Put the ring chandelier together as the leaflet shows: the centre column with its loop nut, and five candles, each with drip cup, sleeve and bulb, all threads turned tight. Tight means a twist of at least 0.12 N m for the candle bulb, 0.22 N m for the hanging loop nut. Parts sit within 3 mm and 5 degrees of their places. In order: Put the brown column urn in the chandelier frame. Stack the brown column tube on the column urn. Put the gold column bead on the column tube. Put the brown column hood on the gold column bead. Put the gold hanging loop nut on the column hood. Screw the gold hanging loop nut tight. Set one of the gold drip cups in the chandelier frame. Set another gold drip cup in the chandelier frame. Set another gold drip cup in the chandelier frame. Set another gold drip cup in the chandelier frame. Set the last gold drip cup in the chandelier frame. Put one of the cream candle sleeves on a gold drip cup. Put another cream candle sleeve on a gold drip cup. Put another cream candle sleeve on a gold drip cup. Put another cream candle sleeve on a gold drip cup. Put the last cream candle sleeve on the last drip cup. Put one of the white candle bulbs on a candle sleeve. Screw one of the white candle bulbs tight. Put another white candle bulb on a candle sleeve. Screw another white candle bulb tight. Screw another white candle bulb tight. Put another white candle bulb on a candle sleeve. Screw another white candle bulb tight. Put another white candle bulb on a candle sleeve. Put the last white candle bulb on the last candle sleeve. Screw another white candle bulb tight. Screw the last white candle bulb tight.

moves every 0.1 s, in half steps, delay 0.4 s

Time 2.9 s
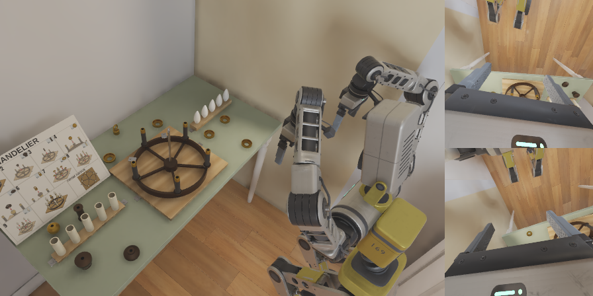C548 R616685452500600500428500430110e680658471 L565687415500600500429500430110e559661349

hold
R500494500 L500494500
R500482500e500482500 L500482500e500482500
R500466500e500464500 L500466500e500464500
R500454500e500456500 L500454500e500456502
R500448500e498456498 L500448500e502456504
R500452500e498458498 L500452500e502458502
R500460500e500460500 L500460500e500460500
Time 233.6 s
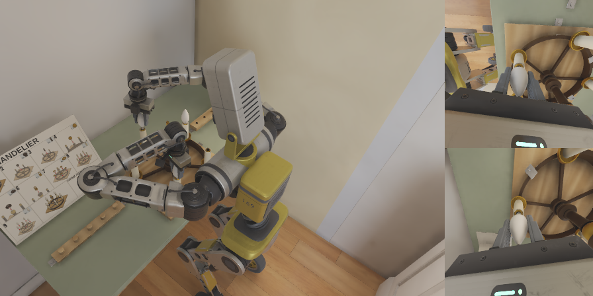C548 R430743496500600499596500471033e500686509 L473746433500600500433500574032e418703389

hold
R500502500500500500523 L500502500500498500514
hold
hold
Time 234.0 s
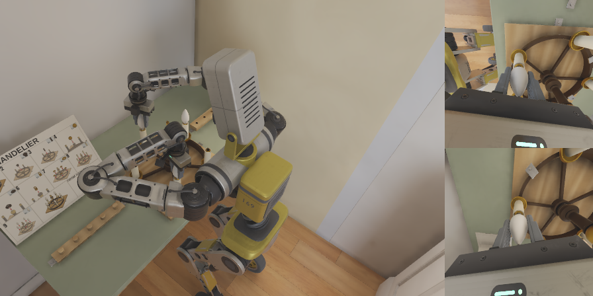C548 R429745496500600499596500471033e500687509 L473746433500600500433500574032e418703389

hold
R500496500 L500500500500492500500
R502474502 L500500500500454500500
R507454510500496500500 L500500500500412500500
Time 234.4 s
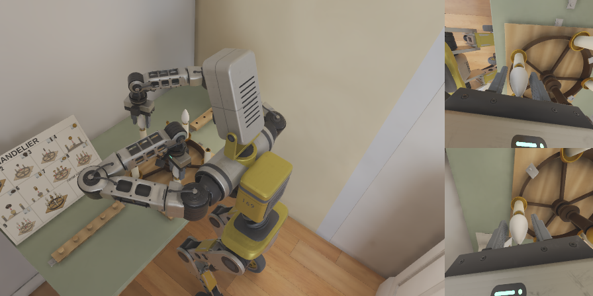C548 R429745496500600499596500471056e500687509 L473746433500600500432500573046e418703389

R523464540500480500500 L500498500500394500500
R543486571500464500500e546486547 L500500500500392498500e500478494
R554502584500456500500 L500500502500390498500
R560510582500452500500 L500500500500390500500
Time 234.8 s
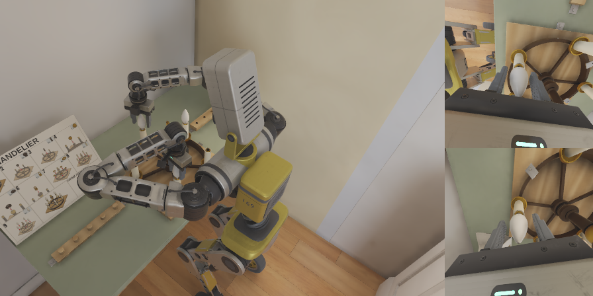C548 R429743496500600499596500471056e501686509 L473746433500600500422500562046e418703389

R566518577500446498500 L500500500500390500500
R570524575500442498500 L500500500500390500500e504478496
R571526571500440500500 L500500500500392500500
R571526569500440500500 L500500500500392500500
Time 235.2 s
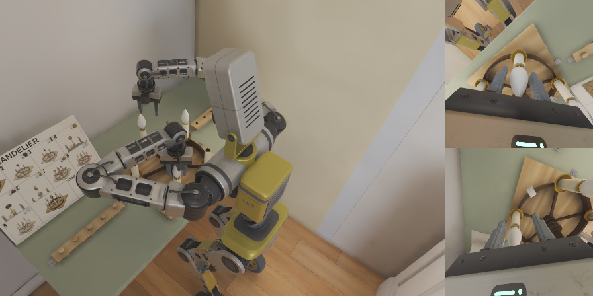C548 R438738509499600500600501494056e510683518 L473746433500600500401500485046e418699387

R571526569502440500500 L500500500500390500500e504478494
R571526569502440500500 L500500500500390500500
R573526569500438498500 L500498500500390500500
R573524569500438498500 L500500500500390500500e504478494
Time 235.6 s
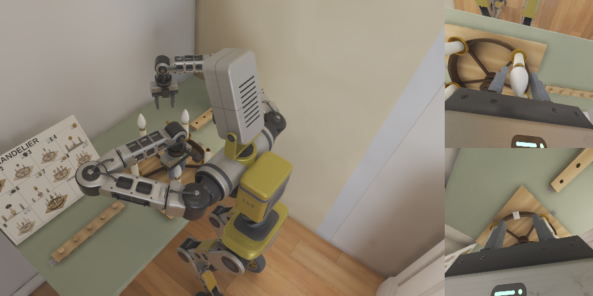C548 R453743526500600499593500536056e525686530 L473746433500600500445500417046e418695386

R573520569500440500500 L500500500500390500500
R573516569500440500500 L502500500500390500500
R573512571502440500500 L500500500500390500500e506476494
R575508571502440500500 L500500500500392500500
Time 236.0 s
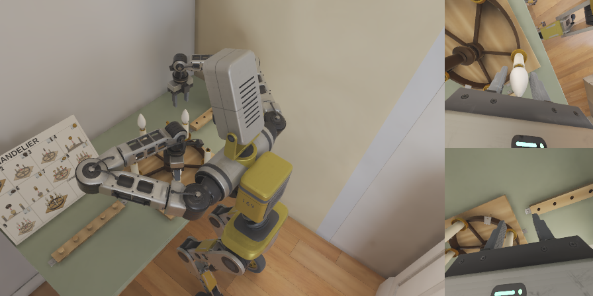C548 R469749541500600500567500574056e541691538 L473746433500600500525500403046e419690385

R575504571500440500500 L500500500500392500500
R575502571500440498500e546504499 L500500500500390500500
R573500571500440498500 L500500500500390500500
R573498571500442500500 L500500500500390500500e512472495
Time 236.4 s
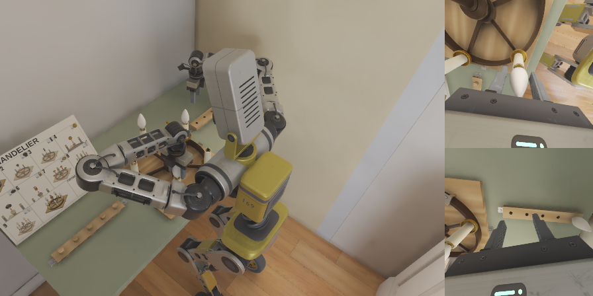C548 R485753556500600500527500596056e556695541 L473746433500600500589500454046e420685384

R575502571500442500500 L500500500500390500500
R575502569502440500500 L500498500500392500500
R569508563502444500500 L500500500500392500500
R558518556500454500500 L500500500500390500500e516470499
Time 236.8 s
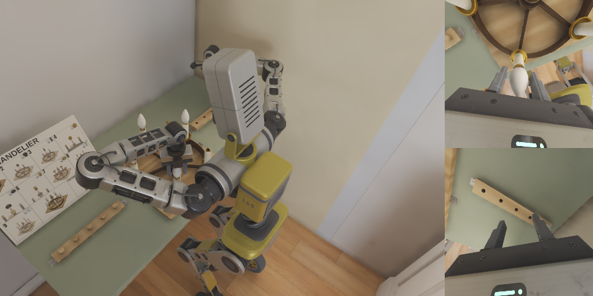C548 R502753572500600500481500598056e567697541 L473746433500600500594500535046e422681383

R533526534500472500500 L500500500500390500500
R511528511 L500500500500396500500
R500520500 L500500500500422500500
L500500500498448500500
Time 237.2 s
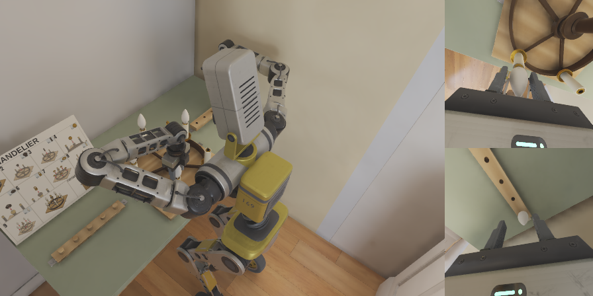C548 R518754587500600500442500581056e573700540 L473746433500600500537500593046e424675382

R500502500 L500500500500460500500
L500500500500464500500
L500500498500466500500e518472497
L500500500500468500500e546436497
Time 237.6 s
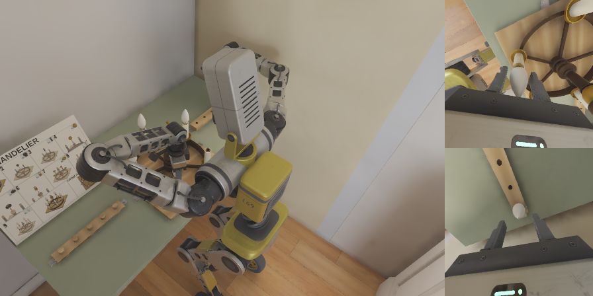C548 R522759591500600500432500573056e573702540 L473746433500600500465500594046e427670382

L500500500500480500500e542444497
R500502500
hold
hold
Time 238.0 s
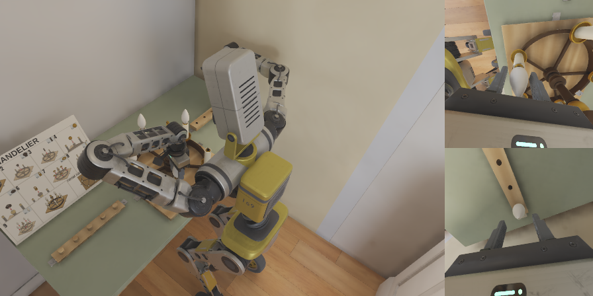C548 R522760592500600500432500574056e573702540 L473746433500600500439500579046e429666381

R500522500
R500546500
R500564500
R500570500
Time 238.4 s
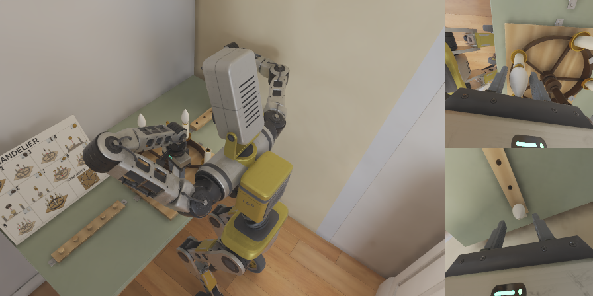C548 R522760591500600500432500574056e573702540 L473746433500600500432500574046e435659381

R500560500
R500540500
R500520500
hold
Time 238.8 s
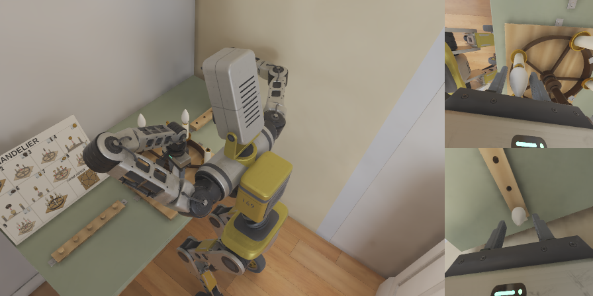C548 R522769592500600500432500574056e573704541 L473746433500600500432500574046e435659381

hold
hold
L500500500500500500460
L500500500500500500460
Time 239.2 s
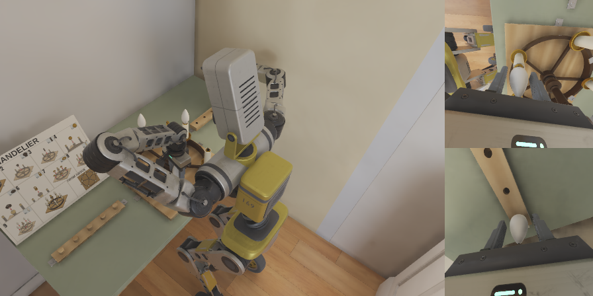C548 R522778591500600500432500574056e571707541 L473746433500600500432500574046e435659381

L500500500500500500465
hold
L500500500500524500500
L500500500500570500500
L500500500500600500500
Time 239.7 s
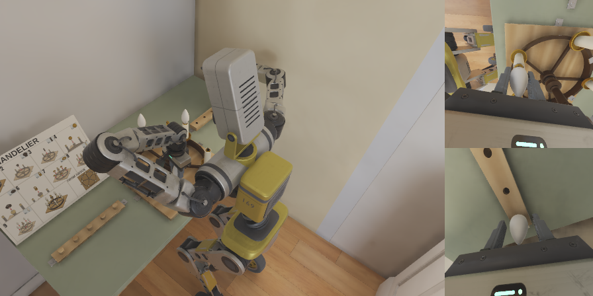C548 R522778591500600500432500574056e571707541 L473746433500600500432500574033e435659381

L500500500500608500500
L500500500500610500500e482528501
L500500500500610500500
L500500500500608500500
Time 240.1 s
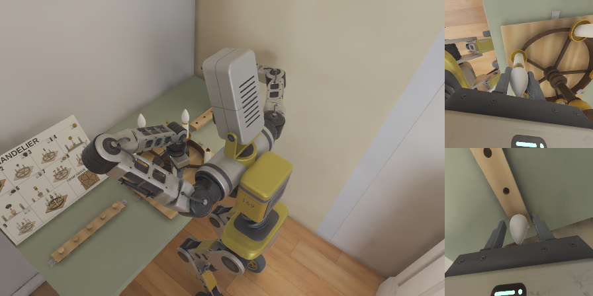C548 R522778592500600500432500574056e571707541 L473746433500600500453500588032e433661381

L500500500500608500500
L500500500500610500500e486524503
L500500500500610500500
L500500500500610500500
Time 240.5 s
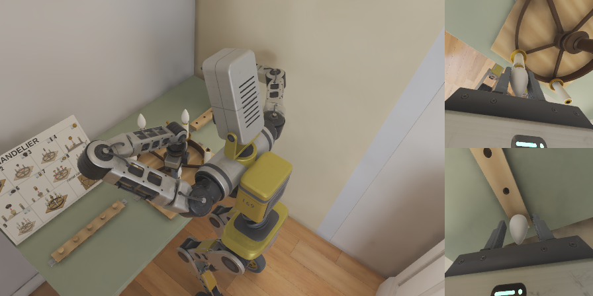C548 R522778592500600500432500574056e571707541 L473746433500600500533500594032e428668381

L500500500500610500500
L500500500500610500500e490520503
L500500500500610500500
L500500500500610500500
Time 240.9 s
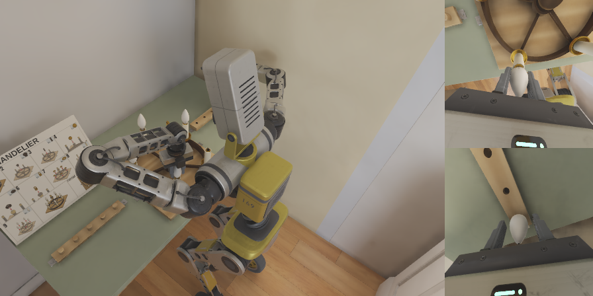C548 R522778592500600500432500574056e571707541 L473746433500600500592500539032e425674382

L500500500500608500500
L500500500500608500500e494518502
L500500500500610500500
L500500500500610500500
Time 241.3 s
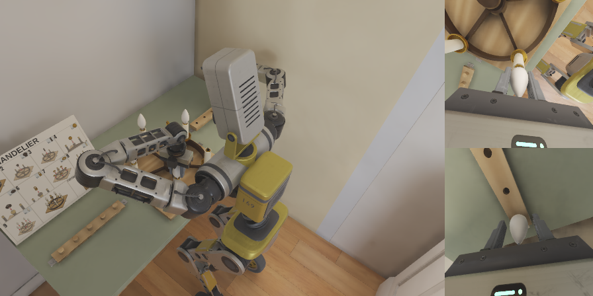C548 R522778591500600500432500574056e571707541 L473746433500600500590500457032e422680383

L500500500500610500500e494520504
L500500500500610500500
L500500500500610500500
L500500500500610500500e496518504
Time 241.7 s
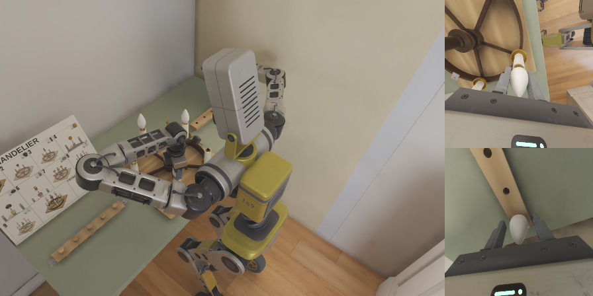C548 R522778591500600500432500574056e571707541 L473746433500600500529500404032e420685384

L500500500500610500500
L500500500500610500500
L500500500500610500500e496518504
L500500500500610500500
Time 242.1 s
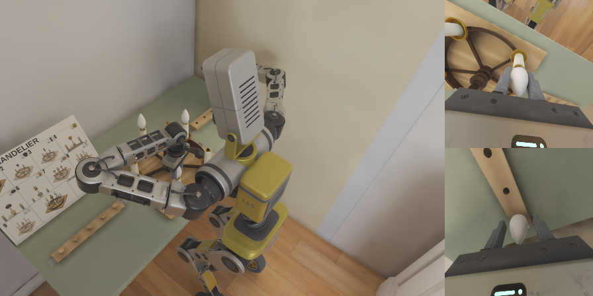C548 R522778592500600500432500574056e571707541 L473746433500600500448500414032e419690385

L500500500500610500500
L500500500500598500500e498516504
L500500500500580500500
L500500500500568500500
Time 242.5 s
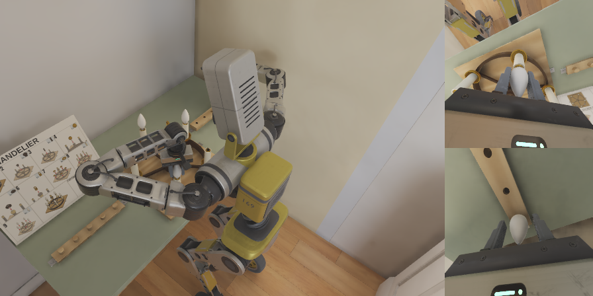C548 R522778592500600500432500574056e571707541 L473746433500600500402500481032e418694386

L500500500500558500500e497536508
L500500500500534500500
L500500500500512500500e500516506
hold
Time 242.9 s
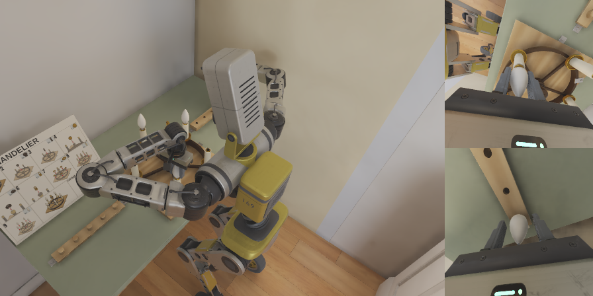C548 R522778592500600500432500574056e571707541 L473746433500600500415500552032e418698387

hold
L500500500500498500514
hold
L500500500500500500500
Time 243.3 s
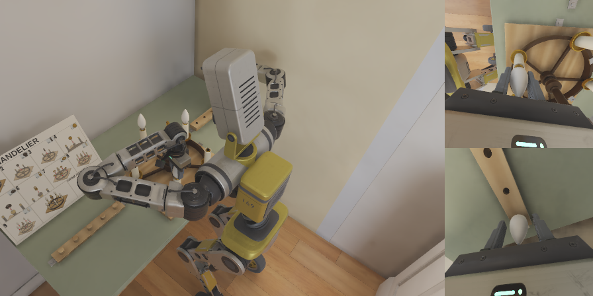C548 R522778591500600500432500574056e571707541 L473747433500600500432500574032e417703388

hold
L500500500500490500500
L500500500500450500500
L500500500500410500500
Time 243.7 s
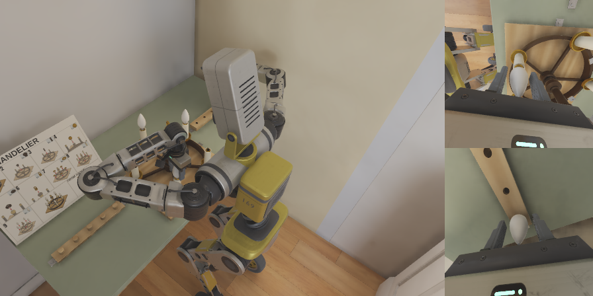C548 R522778592500600500432500574056e571707541 L473747433500600500432500573046e417704389

L500500500500392500500
L500500500500390500500e502476494
L500500500500390500500
L500500500500390500500
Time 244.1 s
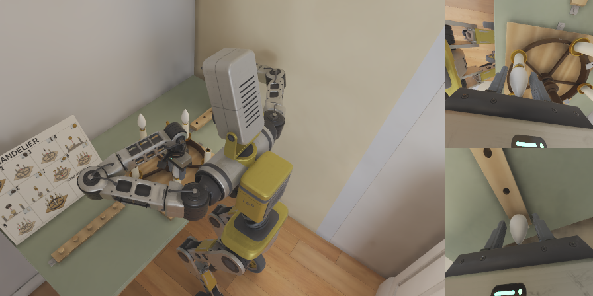C548 R522778591500600500432500574056e571707541 L473747433500600500421500561046e418703388

L500500500500390498500
L500500500500392498500e504482494
L500500500500392500500
L500498500500390500500
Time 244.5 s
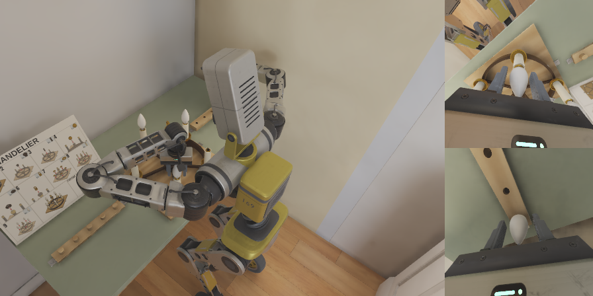C548 R522778591500600500432500574056e571707541 L473747433500600500401500483046e418699387

L500500500500390500500e504480496
L500500500500390500500
L500500500500390500500
L500500500500390500500e506476496
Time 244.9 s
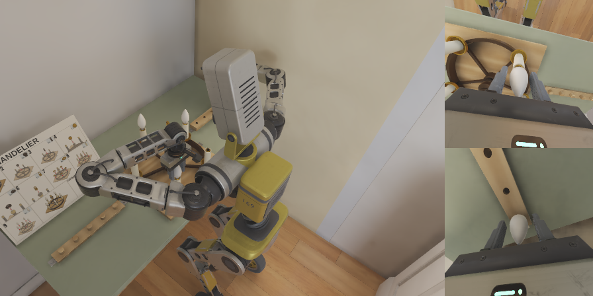C548 R522778591500600500432500574056e571707541 L473747433500600500446500416046e418695386

L500500500500392500500
L500500500500392500500
L500500500500390500500
L500498500500390500500e508474493
